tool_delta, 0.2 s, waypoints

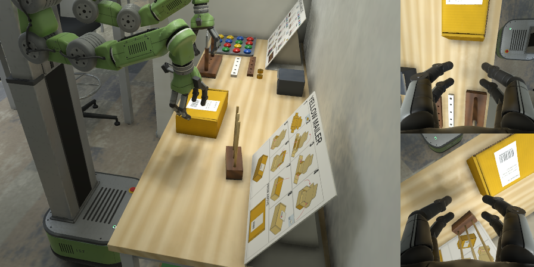R -21 561 939, 13 97 21, 61 -25 75, 56, tips 19 -36 147, 18 36 147, -18 37 147, -18 -36 147. L 28 541 1349, 12 96 -23, -97 16 17, 52, tips 19 34 146, 18 -34 147, -18 -35 147, -18 34 147. Base. Camera 1583, 1 58 82, 100 -2 0

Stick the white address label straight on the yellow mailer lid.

done
